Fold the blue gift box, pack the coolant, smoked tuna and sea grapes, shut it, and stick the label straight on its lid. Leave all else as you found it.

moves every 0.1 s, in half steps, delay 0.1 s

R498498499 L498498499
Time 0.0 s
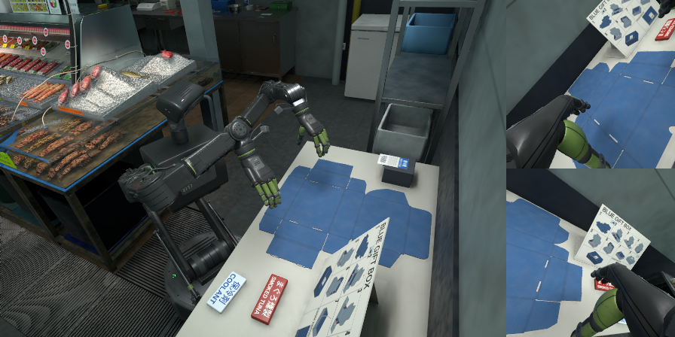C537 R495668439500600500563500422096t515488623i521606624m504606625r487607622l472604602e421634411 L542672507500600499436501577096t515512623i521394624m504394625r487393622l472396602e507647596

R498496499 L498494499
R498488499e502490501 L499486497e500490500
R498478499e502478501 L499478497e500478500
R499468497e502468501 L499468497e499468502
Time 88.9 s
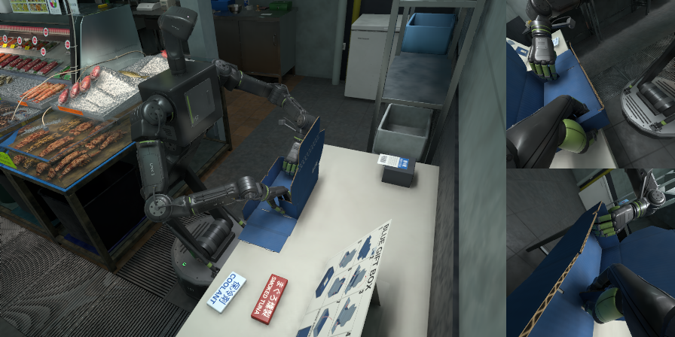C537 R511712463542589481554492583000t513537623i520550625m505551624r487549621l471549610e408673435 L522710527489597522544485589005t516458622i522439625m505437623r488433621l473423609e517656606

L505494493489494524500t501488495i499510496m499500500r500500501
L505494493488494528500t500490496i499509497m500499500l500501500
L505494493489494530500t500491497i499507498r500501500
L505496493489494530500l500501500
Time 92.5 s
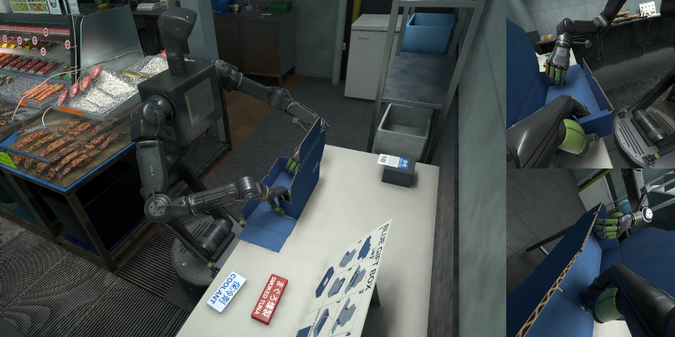C537 R511712463542589481554492583000t513537623i520551625m505551624r487550622l472549610e408673435 L523708525459589518542501591009t514467625i521443624m504442622r488440621l472433609e517659599

L497508497515508482500t500509500i500491501m500490502r500494501
L497506497511508481500t501494500i500496501m500499503r500503501l500505500e511484493
L498504499507506486500t501493500i500497501m500500503r500503501l500505500
L499500502505504491500i500499500r500499500l500505500
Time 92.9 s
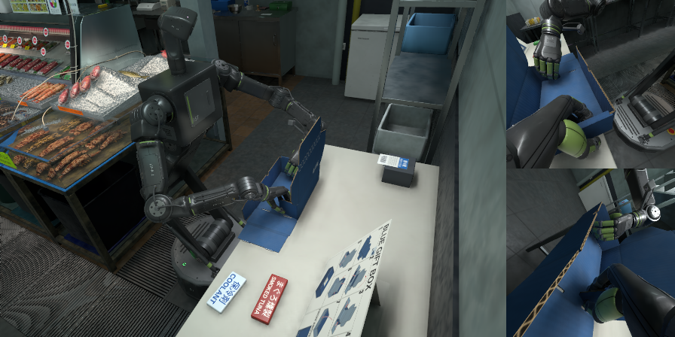C537 R511712463542589481554492583000t513537623i520551625m505551624r487550621l472549609e408673435 L523710524474592529547486587024t514473625i521435625m504434624r488434621l472428609e519656597

Lt501498500m500505500l500505500
L498500499t501497499i500501500m500501499r500501500l500507500
Lt502485495i500508498m500504498r500501500
Lt503472489i500515496m500506497r500503499
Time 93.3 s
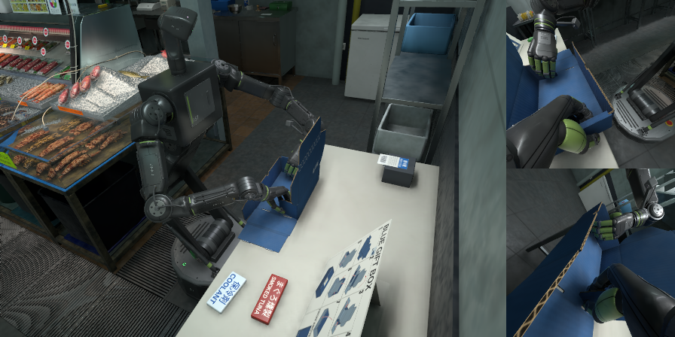C537 R511712463542589481554492583000t513537623i520551625m505551624r487549621l472549609e408673435 L523710524478592531547482586016t515467625i521435625m504437626r488434621l472437609e519655597

Lt504465483i499517494m500510496r500504499
Li499513495r500504499
Li499513495
Lt504471485r500502500
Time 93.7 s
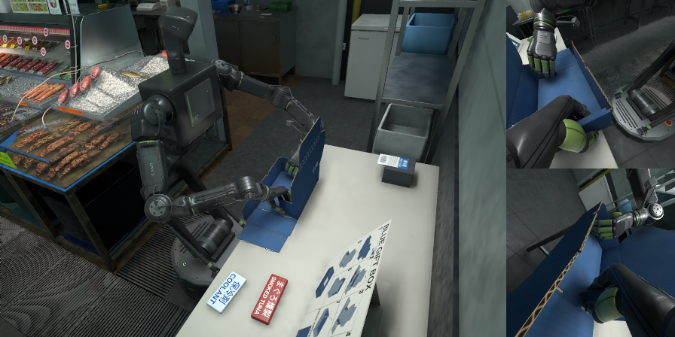C537 R511712463542589481554492583000t513537623i520550625m505551624r487549621l472549609e408673435 L523710525478592532547482586004t515460623i520442624m504441624r488439621l472440609e519655598

Lm500507497
Lr500502500
L498498495t503473487i500512496m500506498
L500498500495498509500t502476488i500510496
L504496506492494516500t502478490i500509497m501505498
L507498509489492524500t502480491i499508497
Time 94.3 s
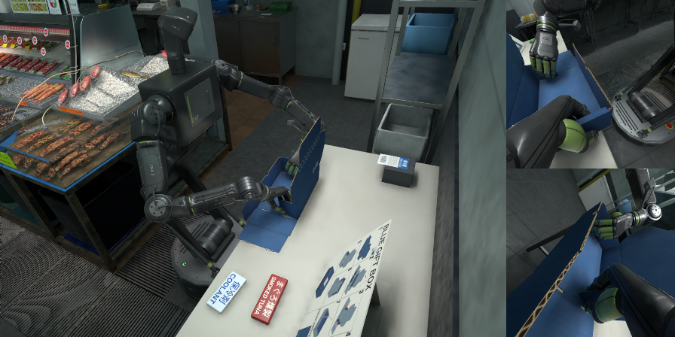C537 R511712463542589481555492583000t513537623i520550625m505551624r487549621l472549609e408673435 L523710526473592529547486587004t515460623i521441624m504440624r487440621l472440609e519656598

L509500510490490528500t502481492
L512504513491486531500t502481492i500507497m500504498
L516510516493482532500t504479492i500504499m500501500
Rr501497499l502498499 L514514515497482527500i500504498
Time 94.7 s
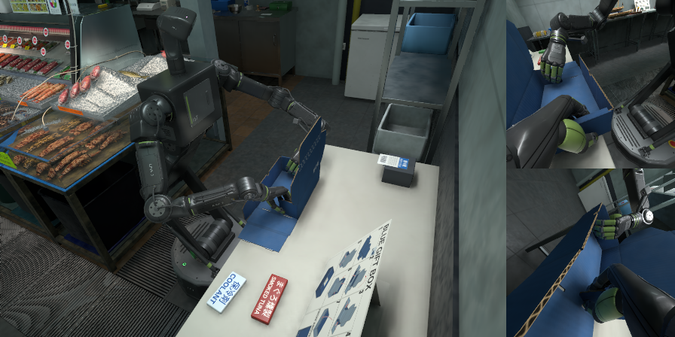C537 R511712463542589482554491584000t513538623i520551626m505551624r487550622l471550610e408674435 L523709525460589521546500589006t511465624i521444623m505443623r488441621l472440609e518657598

hold
Li500504498
hold
L511518517t506475491
L509526516
L509534516
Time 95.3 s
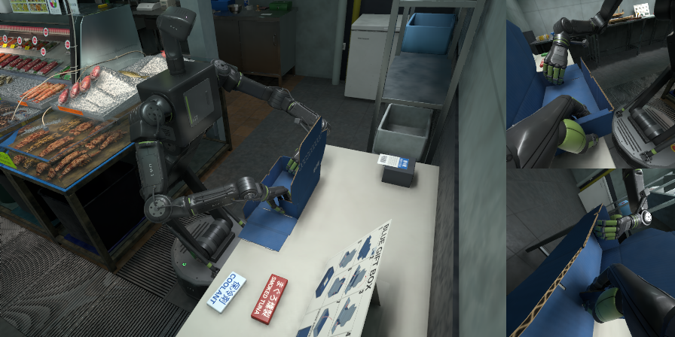C537 R511712463542589482554491584000t513538623i520551626m505551624r488551622l472551610e408674435 L524708525459589520546502589008t511467625i521444623m505443624r488441621l471440609e518658598

L509534516503484520500
Li500503499
L507528515
L506524513t504476491
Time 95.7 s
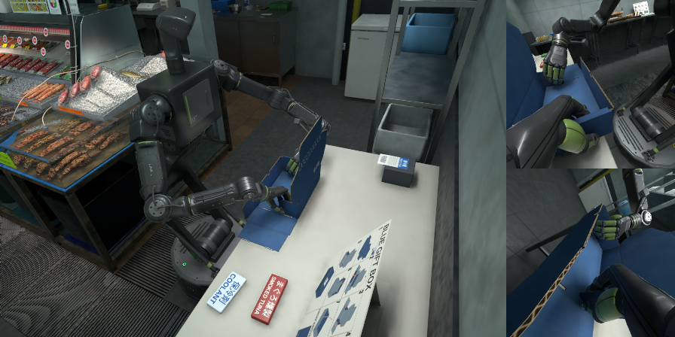C537 R511712463542589482554492584000t513538623i520551626m505551624r488551622l472551610e408674435 L524709525460590519547502588008t513467625i521444623m505443623r488441621l471440609e518658597

hold
L506524513
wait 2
L507514511504488512500t502487497i500502500
L507506509502490501500t500499500i500501500
L506500506499492496500t500503500i500498500m500498500r500498500l500498500
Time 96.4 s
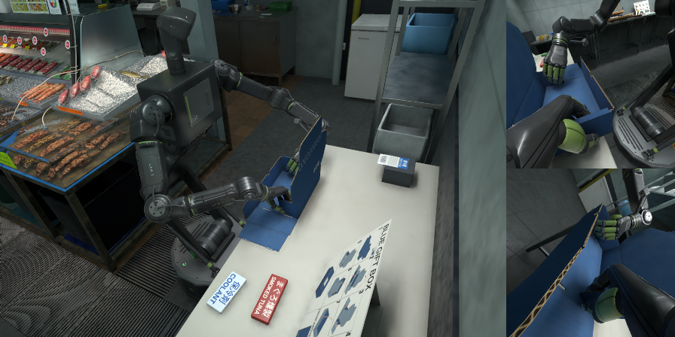C537 R511712463542589482554492584000t513538623i520551625m505551624r488550622l472551610e408674435 L524709526462590519547501589008t513466625i521444623m505443624r488441621l471440609e518658598

L503496503498494489500t499507500i500496500m500495500r500495500l500495500
L501498503497496484500t500510499i500491500m500492500r500494500l500492500
L497500501498498482500t502495500i500494502m499497502r500503501l501504500
L496502501499500485500t502491500i500495502m499497502r500503501l501506500
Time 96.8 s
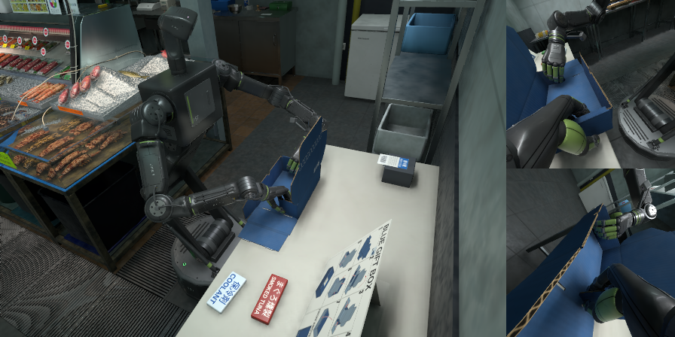C537 R511712463542589482554492584000t513538623i520550625m505551624r488550622l472550609e408673435 L525709526472594518545497589018t513471625i521438624m505438624r488437621l471435609e517657603

L496502499498502487500t502492500i500496501m500498501r500498501l501506500
L498500499t501492499r500496500l501506500
Lt500498499i500501500m500501500r500501500l501498500
Lt501485495i499509499m500506499r500502499
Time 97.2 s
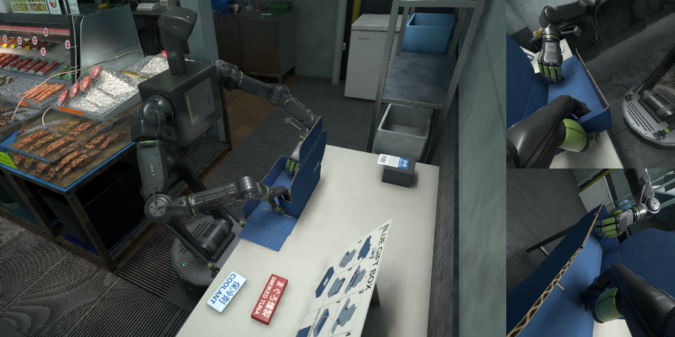C537 R511712463542589482554492584000t513538623i520550625m505551624r488550622l472550609e408673435 L525709526482597517546493589016t515464625i521432625m504434625r487436622l472440610e517657605

Lt503473488i499516496m500509497r500504499
Lt505465481i499519493m500510496r501505498l500500499
Lt504468483l500502499
Lm500508497
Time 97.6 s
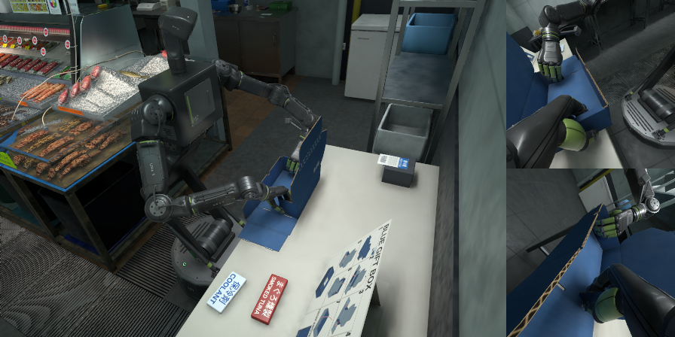C537 R511712463542589481554492584000t513537623i520550625m505551624r488550622l472550609e408673435 L525709527481597517546493589004t515458623i520440624m504439624r487438621l473438609e517656605

Lr500504499l500501500
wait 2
L498500495508502496500
L498504495515504493500
L497508497520504490500
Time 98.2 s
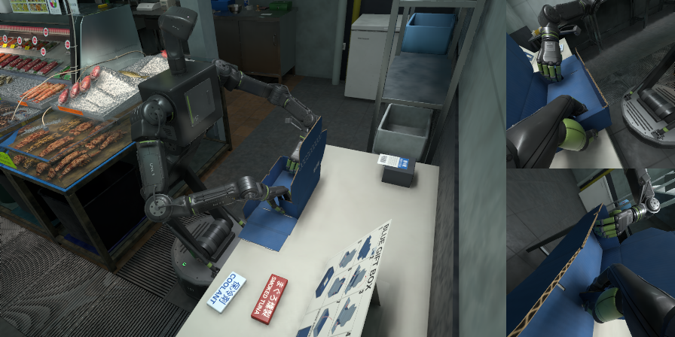C537 R511712463542589481554492584000t513537623i520550625m505551624r488550622l472550609e408673435 L525710527482597519546491588004t515458623i520440624m504439624r488439621l472439609e517656605

L499512497520504490500
L498514499520504490500
L499518502520504490500
hold
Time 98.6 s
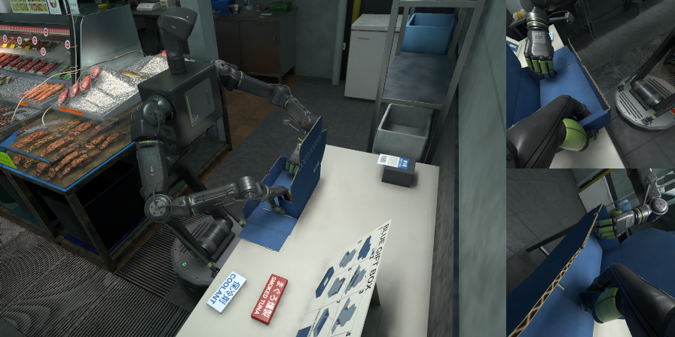C537 R511712463542589482554492584000t513537623i520550625m505551624r488550622l472550609e408673435 L525710526490594532548476585004t515459624i520441623m504440624r488440621l473440609e519655599

L502518505507500498500
hold
hold
L504514506500496513500
L506512506496494524500
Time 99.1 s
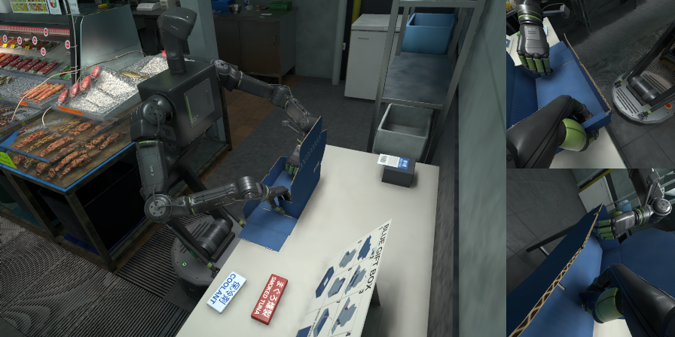C537 R511712463542589482554492584000t513537623i520550625m505551624r488550622l472550609e408674435 L525710526493593536549472583004t516459624i520441623m504440624r488440621l473440609e520654598

L506510506492492529500
L506508506492490529500
L507508505492490529500
L507508505492488529500
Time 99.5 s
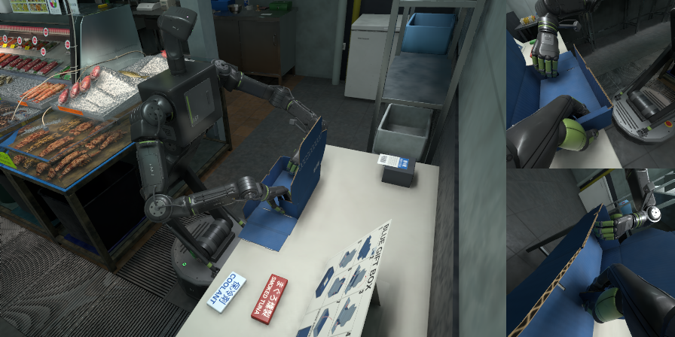C537 R511712463542589482554492584000t513537623i520550625m505551624r488550622l472550609e408673435 L525710526473592529548487587004t516458623i520440624m504439624r488439621l473439609e519656597

L509510505493486532500
L512514508494482536500t505466482r500502499l500501500
L515522512496480535500r500502500
L516530514502480530500t506463481
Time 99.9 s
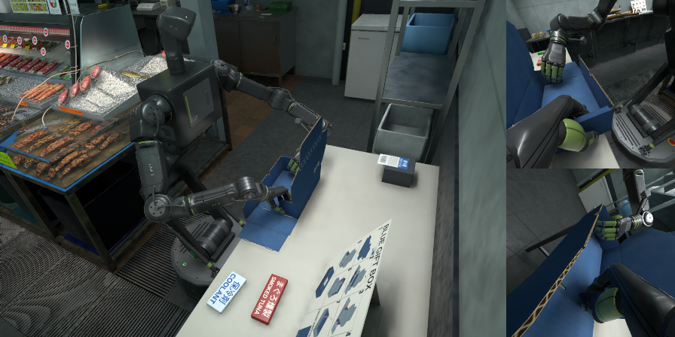C537 R511712463542589482554492584000t513538623i520551626m505551624r488550622l472551610e408674435 L525709526460589521548501587004t514463625i520445622m504444623r488442620l472440609e518658596

L516532514t506462480i500508497
Lr500502500
hold
hold
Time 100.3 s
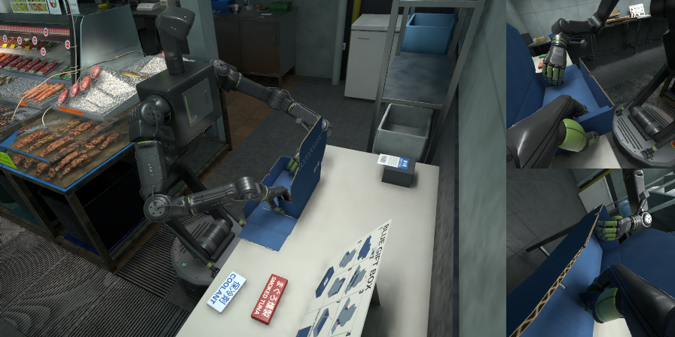C537 R511712463542589481554492584000t513538623i520551625m505551624r488551622l472551610e408674436 L525709526460590520549503587004t514464625i520445622m504445622r488444620l472441609e518658595

L514534515t505465483i500507497m500501500r500499500
Lt504467485i500506498m501500500
L514536515t504469486i500505498
Lt504470486i500504498m500499500
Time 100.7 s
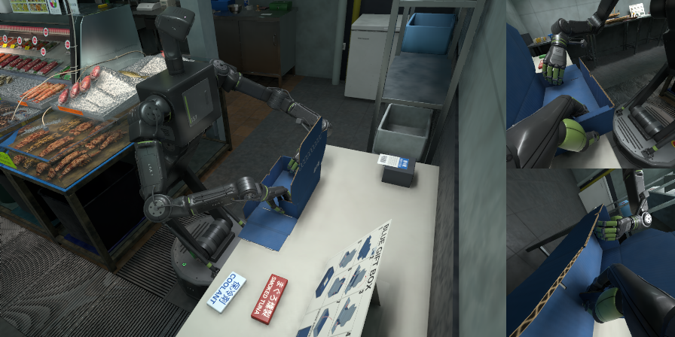C537 R511712463542589482554492584000t513538623i520551625m505551624r488551622l472551610e408674436 L525709525460590519549503587004t515464625i521445623m504444623r488444620l472441609e518659595

Lt503471487r500501500
L514534515i499503499
Lt503472488
Lr500499500
Lt502474489i500503499m500499500
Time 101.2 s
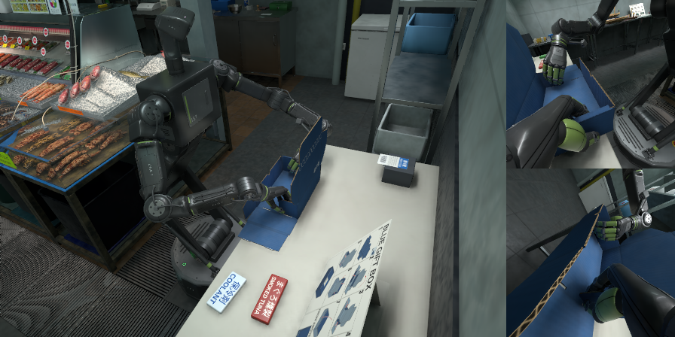C537 R511712463542589481554492584000t513538623i520551625m505551624r488551622l472551610e409674436 L525709525460590519549503587006t515465625i520444623m504443623r488444620l472441609e518659595

Lt502476491i500502500m500499501
Lt502478492i500501500m500499501
L513536517t501479492i500501500m500499501
Li500500499m500499500
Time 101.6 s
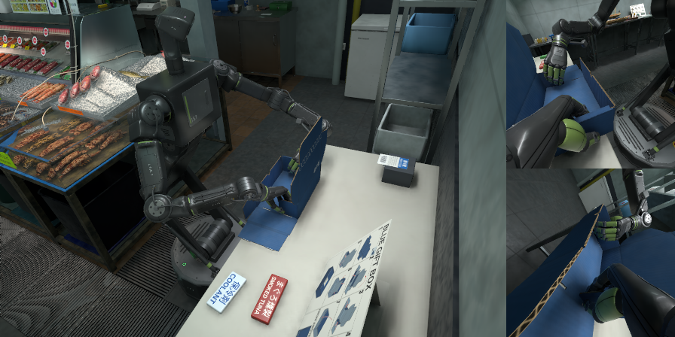C537 R511712463542589482554492584000t513538623i520551625m505551624r488551622l472551610e409674436 L525709525460590519549504587008t516465625i520443624m504442624r488443620l472441609e518659595

L513536517t501480493
hold
Rl503497499 Lt501480493i500501500r500500501
hold
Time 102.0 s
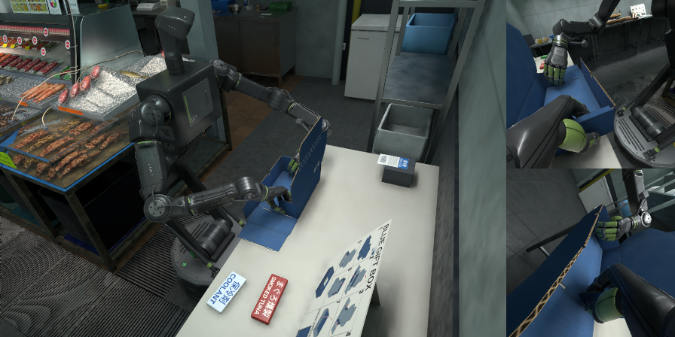C537 R511712463542589482554492584000t513538623i520551625m505551624r488551622l472551610e409674436 L525709525460590518548504587009t516466625i521442623m504441624r488442621l472441609e518659595

L513534517509482529500t501485495i500501500e497508490
L509528516506482519500t500495499i500501500r500501499
L506518513503482510500t500501500i500499500m500499500r500499499l500499500
L500506511499486504500t499504500i500497500m500497500r500497499l500496500
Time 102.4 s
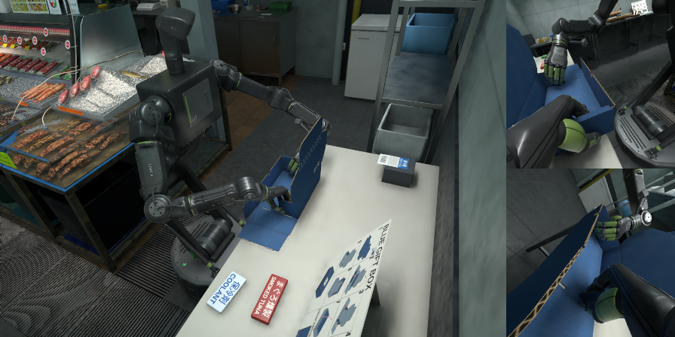C537 R511712463542589482554492584000t513537623i520550625m505551624r488550622l472551610e409674435 L526709525463591517547503588010t517466625i521442624m504441624r488442621l472441609e518658597

Rl500498499 L500496506497488497500t499505500i500495500m500495500r500495500l500494500
L511494493496492488500t499510499i500489501m500491501r500493500l500491500
L525496477497496480500t499506499i500487501m500490501r500492500
L535498466496498475500t499503499i500492501m500494501r500494500
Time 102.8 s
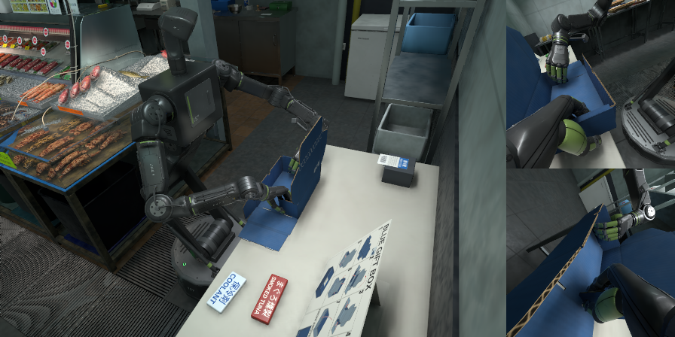C537 R511712463542589481554492584000t513537623i520550625m505551624r488550622l472550609e408674435 L528709524472595513545500590025t516473625i521433624m504434624r487434621l472433609e517657602

L535500468497500473500t500491500i500502501m500503501r500498500l501505500
L524500481498500480500t500492500i500503501m500504501r500499500l501505500
L511498493i500504500m500502500l501505500
L506498502499500497500t499500499i500505500m500498499l500505500
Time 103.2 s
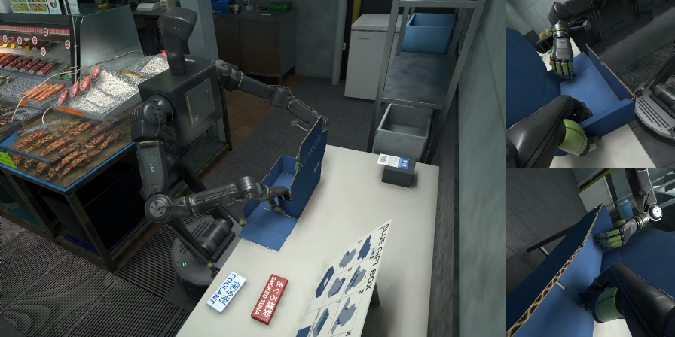C537 R511712463542589482554492584000t513537623i520550625m505551624r488550622l472550609e408674435 L534709519488599512544495590025t516471625i521431626m504432626r487430622l473435609e519656599

L503498503t499500499i500506500l500499500
L502498505l500499500
L502498505t500499500i500501500l500499500
L502500505t501486496i500507497m500504499r500502500l500501500
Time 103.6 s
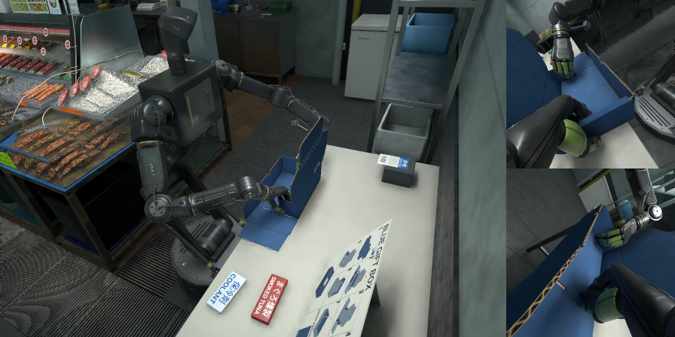C537 R511712463542589482554492584000t513537623i520550625m505551624r488550622l472550609e408674435 L535709520488599511544495589024t515471624i521434626m504430625r487429622l473435609e519656599

Rl502498499 L501500504t503474490i500514495m500507498r500503499
Lt504467485i499519493m500509497r500504499l500502500
Rl501499500 Lt503474487r500504499l500502500
Lt503477489i499513495m500504499
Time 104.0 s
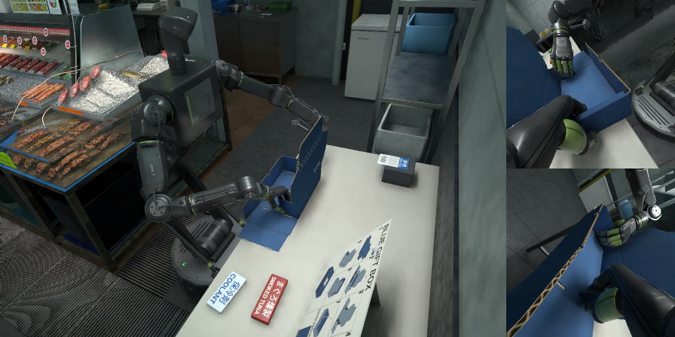C537 R511712463542589481554492584000t513537623i520550625m505551624r488550622l472550609e408674435 L536709521488599512544495590005t516459621i521440624m504437623r487432621l473436609e519656600

Li500515495m500503500r500503500l500502500
hold
Lt503476489i500516494m500504499r500502500l500502500
R494518498t502510497i500494498r500498499 Lt503477489r500502500
R495510496t501504499i500498499m500499500r500499500 L496498494t502480491i499514495
R496500494499500502500t500499500i500501500m500501500r500501500l500501500 L497498497t502482492i499513495m501503499l500502499
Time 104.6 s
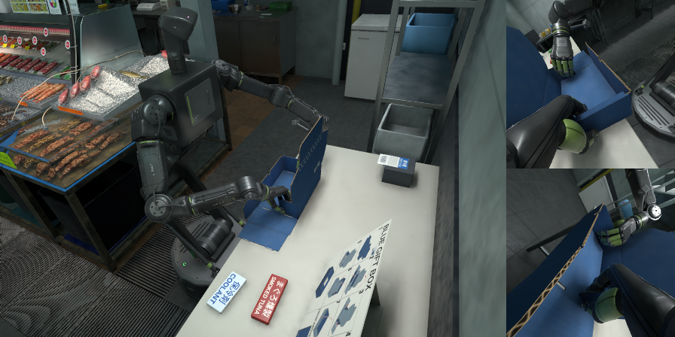C537 R511712463542589481554492584000t513537623i520550625m505551624r488550622l472550610e408674435 L536709521488599511544495590004t516459622i521441624m504439623r487437621l473438609e519656600

R500494494499502502500t500497500i500503500m500503500r500503500l500503500 Lt502484493i499512496m501502499r500501500
R503488497501504503500t500495500i500505500m500506500r500505500l501504500 L497500501t501485494i499512496
R506482500502506505500t501485500i500519500m500514500r500517500l501524499 Lt501486494i499511496l500501500
R506476500502506505500i500517500m500515500r501513499l500521499 Lt501487495
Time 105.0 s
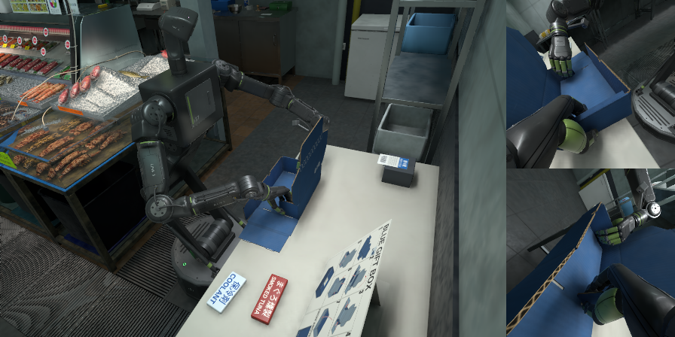C537 R512710461539590481556493583007t513533624i520554625m505555624r487554622l473554610e408673435 L536709521488599511544495589005t516459622i521440625m505438623r487438621l473439609e519656600

R503458499504506508500t501493501i500512500m500512501r501508499l500510499 Lt501486495
R499440497506508508500t501500501r500506500l500503499
R499432497511516510500 Lt501487495
R500432500515524512500l500502500 Lm500503499l501501500
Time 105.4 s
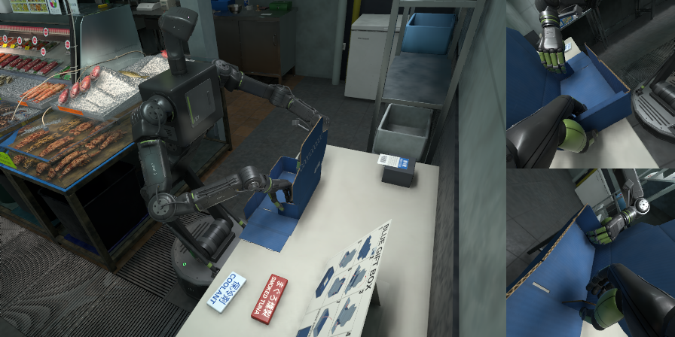C537 R512701461533593482561493579031t514523625i521569625m505569625r488567622l473570609e412671433 L536709521488599511544495589005t516459622i521440625m505438623r487438621l473439609e519656600

R502438511517528512500
R501448526518532510500
R501462551514534507500
R502476573514534503500
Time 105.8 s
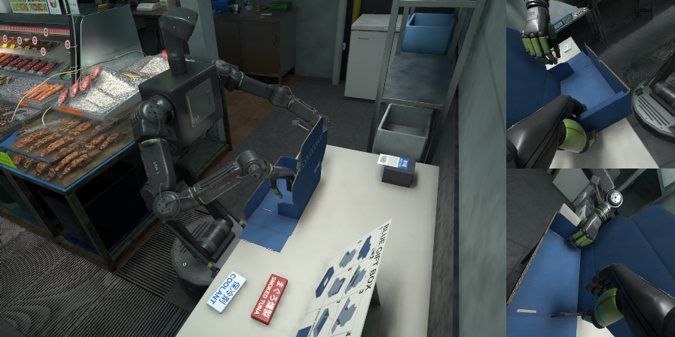C537 R513688465522597488578490562030t515524625i521569625m505569625r488569622l473572609e417669433 L536709521488599511544495589005t516459622i521440625m505439623r487438621l473439609e519656600

R504486586513536500500
R502488590511536500500
R501488594511536500500
R501490594513536500500
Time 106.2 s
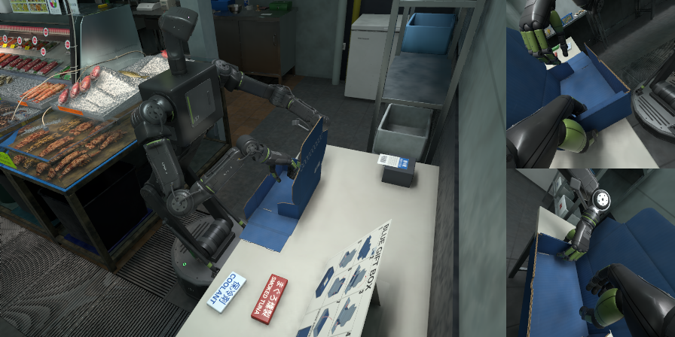C537 R514685484519598492591485538030t515524625i521569625m505569625r488569622l473572609e424675442 L536709521488599511544495589005t516459622i521440625m505439623r487438621l473439609e519656600

R502490592511536500500e544524573
R502490592511538500500e548512570
R504488591511538500500e547510578 Lt501488496i500511497m500504499
R505490589511534500500e542510587
